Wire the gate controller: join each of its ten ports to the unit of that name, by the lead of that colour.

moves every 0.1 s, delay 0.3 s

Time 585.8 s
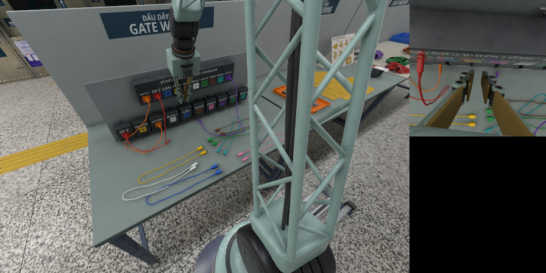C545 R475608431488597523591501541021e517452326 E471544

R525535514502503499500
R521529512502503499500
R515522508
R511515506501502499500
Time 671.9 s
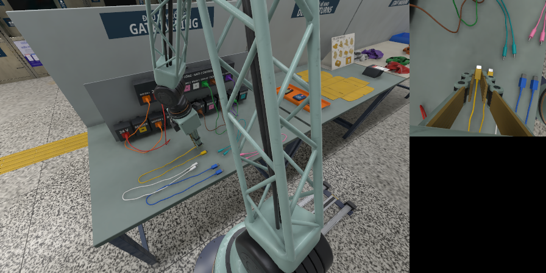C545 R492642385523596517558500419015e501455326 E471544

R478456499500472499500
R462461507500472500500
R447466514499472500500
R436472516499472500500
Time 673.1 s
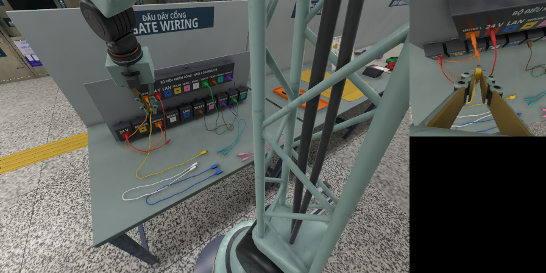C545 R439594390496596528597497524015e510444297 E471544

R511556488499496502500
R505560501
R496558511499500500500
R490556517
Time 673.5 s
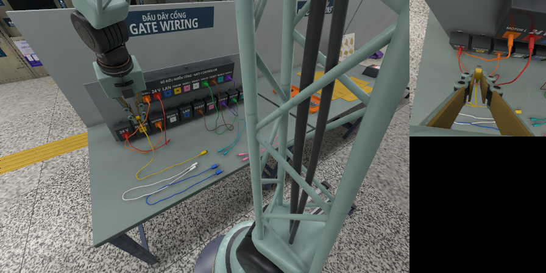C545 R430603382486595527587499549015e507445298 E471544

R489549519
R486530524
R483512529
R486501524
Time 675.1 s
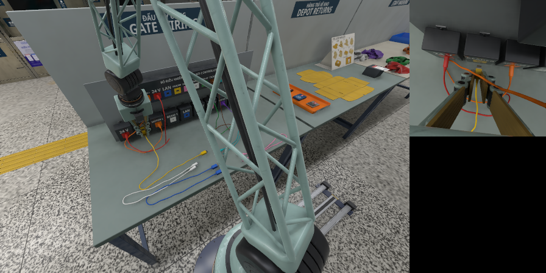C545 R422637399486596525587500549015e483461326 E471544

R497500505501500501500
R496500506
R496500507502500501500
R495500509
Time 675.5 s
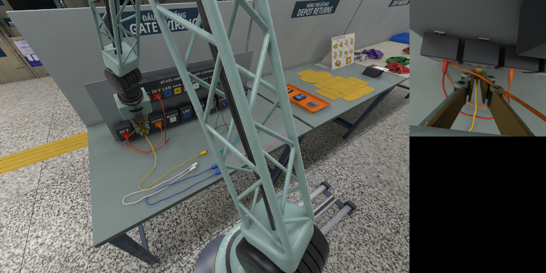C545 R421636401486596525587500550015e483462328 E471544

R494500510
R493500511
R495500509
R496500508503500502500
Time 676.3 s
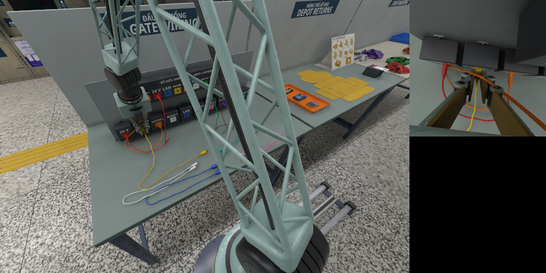C545 R420636403486596525587500549015e482463329 E471544

R499500502502500501510
R500500501
hold
hold
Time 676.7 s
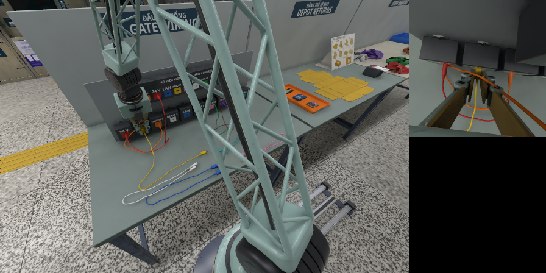C545 R420636403485596525587500549015e482463329 E471544

R500498499
R502490495
R505479490
R509464485
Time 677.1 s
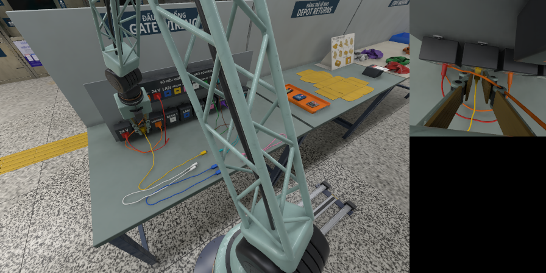C545 R420636403485595527587500549025e482463328 E471544

R511454482
R513446480
R513443479
R515442478499501499500
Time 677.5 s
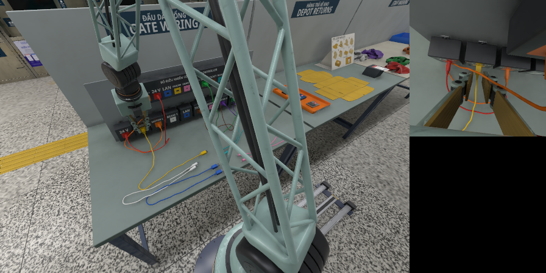C545 R422628399484595527587500549025e488457321 E471544

R518447480499504499500
R524467492498513499500
R532489503497522499500
R543509505497527499500
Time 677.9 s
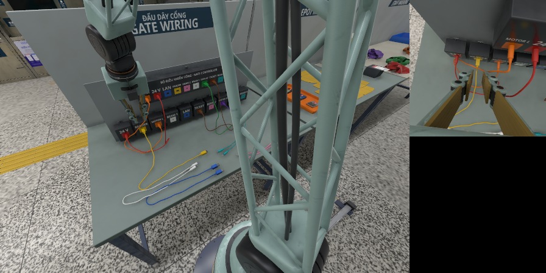C545 R428603390484595528587500549025e505447303 E471544

R555519498497529498500
R561524494498530498500
R563525492498530498500
R566524486498530499500
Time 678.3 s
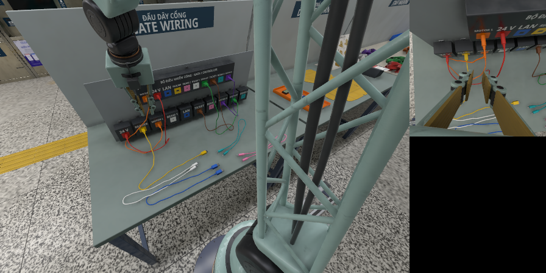C545 R442596389492596528597501523025e513444296 E471544

R569525483497530499500
R564526484497530498500
R555529490497530498500
R542535494497530498500
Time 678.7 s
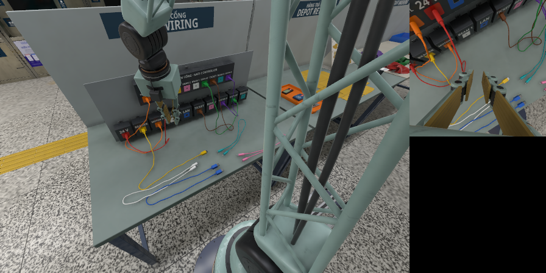C545 R469606385503597526598502479025e518443295 E471544

R533538496498529498500
R520538498498525498500
R512535499499520498500
R505528500499515499500
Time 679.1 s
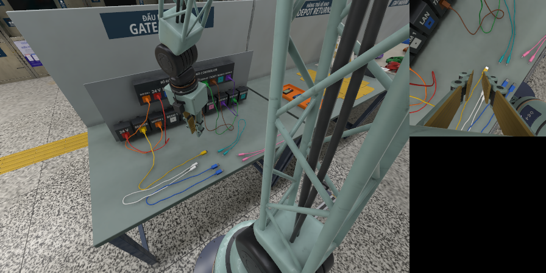C545 R493619380511598518579502439025e520444301 E471544

R502519499500510499500
R501509499500505500500
hold
R501500500
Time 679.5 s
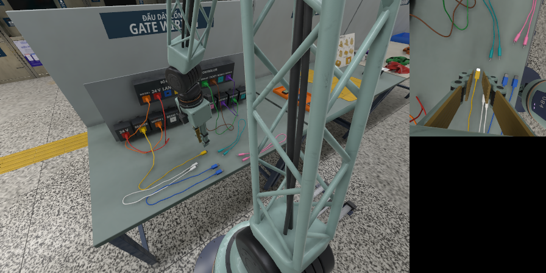C545 R499634379517598512556500417025e513449317 E471544

hold
R500502500
R498511500
R497522499
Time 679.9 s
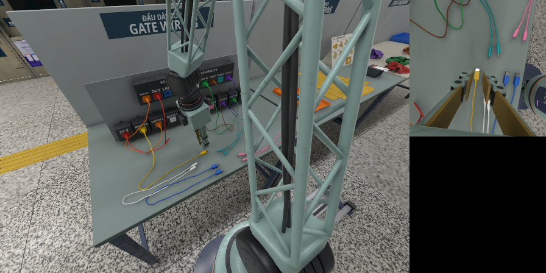C545 R499636379517598511553500415025e512450319 E471544

R496528499
R496528498500499500500
R497522499
R499514499
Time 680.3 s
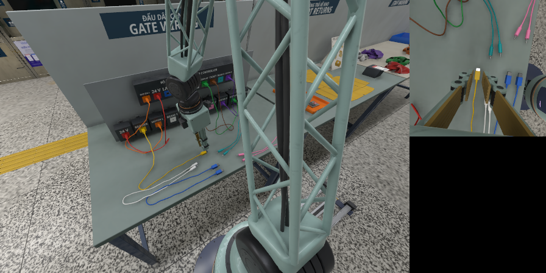C545 R499641379518598511553500415025e509453324 E471544

R500507499
hold
hold
R500501500500500500475
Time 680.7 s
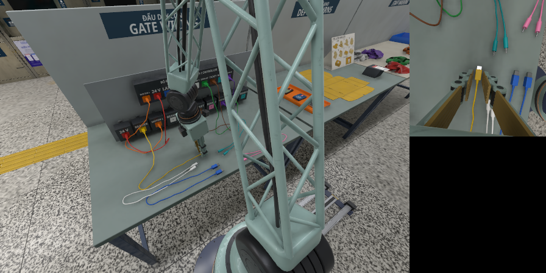C545 R497651378518598511553499415025e503458333 E471544

hold
hold
hold
hold
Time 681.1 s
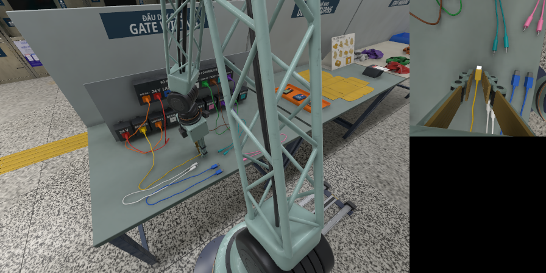C545 R497651378518598511553500415025e503458333 E471544

hold
hold
hold
R500489500
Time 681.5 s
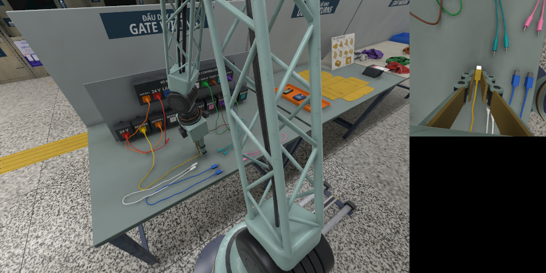C545 R497652378518598511553500416015e502458333 E471544

R500475500500498500500
R500459499500492500500
R500451501500484500500
R499451503500478500500
R496456507500475500500
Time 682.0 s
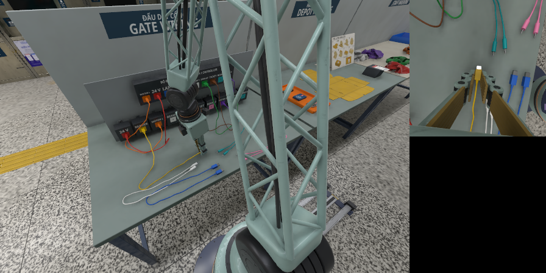C545 R497646378518598511555500416015e505455328 E471544

R494460512500474499500
R492462516500473499500
R489465522500473500500
R486468526500473500500
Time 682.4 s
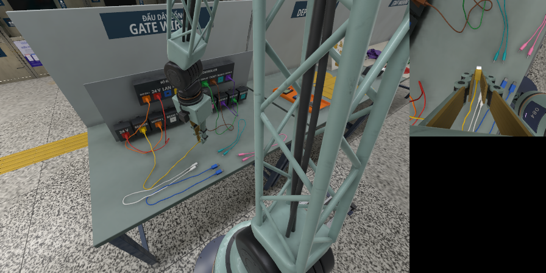C545 R496626380513598516577501437015e518446307 E471544

R485470530500473500500
R484471532501473500500
R483472534501473500500
R482473534501473500500
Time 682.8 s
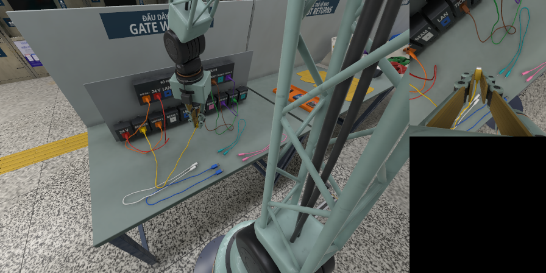C545 R492610388506598520596500472015e524443298 E471544

R481473535501473501500
R480475538501472501500
R479480541501473501500
R479497539501482501500
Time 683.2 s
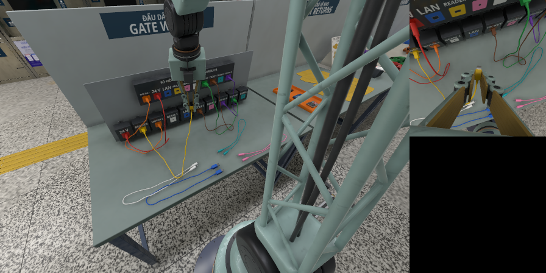C545 R485598402498598519599499513015e525443300 E471544

R482511534502492501500
R485516527
R490510518
R495504509502500501500
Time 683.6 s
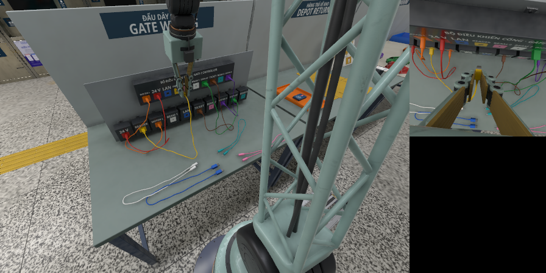C545 R476590419491598516588500548015e522446311 E471544

hold
R500500500
hold
hold
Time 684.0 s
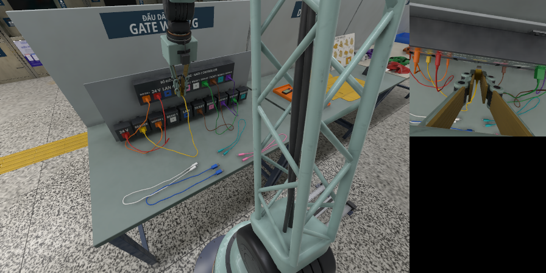C545 R471594427490598518587500550015e518449319 E471544

hold
R499500503
R497500505
R497501506
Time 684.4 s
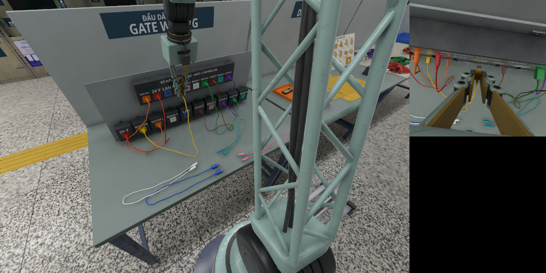C545 R471594427489598518587500550015e519449319 E471544

R497501506
R496500506
R496500506
R496501506
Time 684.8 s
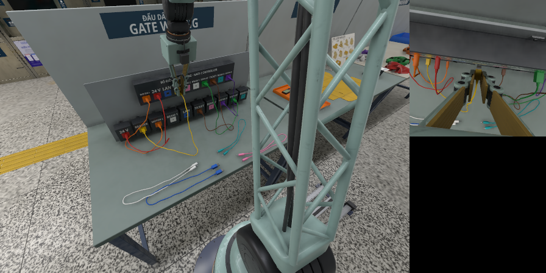C545 R470594429490598518587500550015e518450321 E471544

R496501507501500500500
R495501509502500501500
R494501509
hold
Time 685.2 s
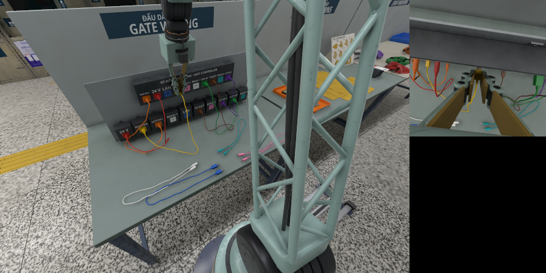C545 R469594431490598517587500550015e517451323 E471544

hold
R497501504
R499501501502500501510
hold
hold
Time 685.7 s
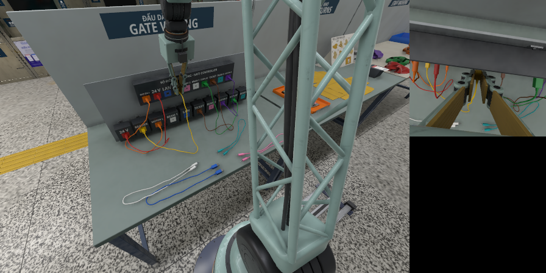C545 R468594432490598518587500550015e516451324 E471544

hold
R501498498
R503490495
R507482491500498500496
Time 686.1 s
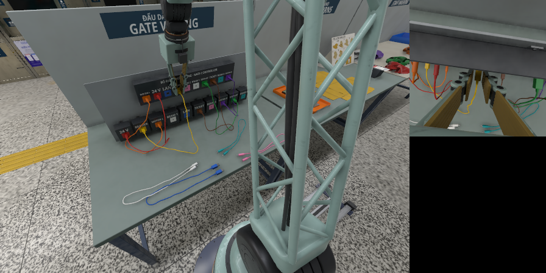C545 R468595432489598519587500550025e517451323 E471544

R517480481500492500500
R527485473500485501500
R533495470501479501500
R534508471500477501500
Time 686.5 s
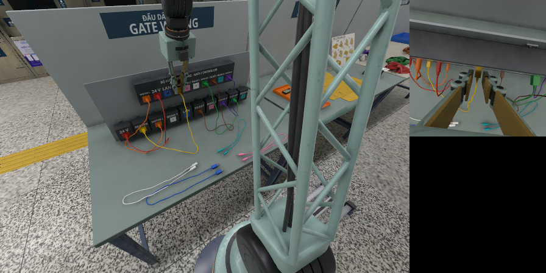C545 R470590430489597519586500551025e518449319 E471544

R533518472499476500500
R533521473499476500500
R531524473499476500500
R531527473499476500500
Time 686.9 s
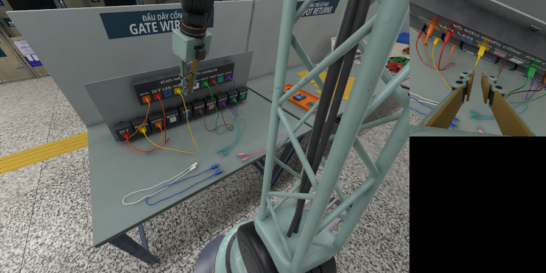C545 R483588418482597517568500573021e528444307 E471544

R530528474499476499500
R531529474499475499500
R531530473499474499500
R532532472499474500500
